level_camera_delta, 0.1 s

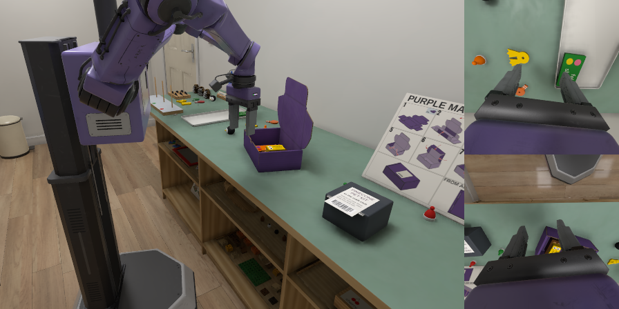R 33 292 832, 0 100 0, -65 0 76, 60. L 64 369 1429, 0 100 -1, -35 1 94, 78. Base. Camera 1274, 1 42 91, 100 -1 0

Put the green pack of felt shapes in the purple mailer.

R500500500 L494509561501496500500 B500500500
